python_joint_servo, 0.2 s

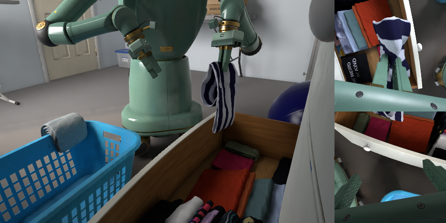R joints 48 49 -52 141 66 -86 22, 446 -103 556, 23 48 -85, 95 -30 9, 110. L joints 46 24 -35 133 90 -146 34, 499 128 567, 21 -17 -96, -96 -24 -16, 10. Torso joints 17. Camera 1236 -245 741, -90 21 -39, 23 97 -1
right.servo_j([0.835, 0.858, -0.913, 2.459, 1.158, -1.499, 0.379])
right.gripper.move(0.110)
left.servo_j([0.801, 0.417, -0.603, 2.313, 1.577, -2.546, 0.601])
left.gripper.move(0.010)
torso.move(0.017)

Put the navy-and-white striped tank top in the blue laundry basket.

right.servo_j([0.895, 0.899, -0.883, 2.448, 1.272, -1.405, 0.163])
left.servo_j([0.920, 0.363, -0.821, 2.288, 1.506, -2.477, 0.644])
left.gripper.move(0.006)
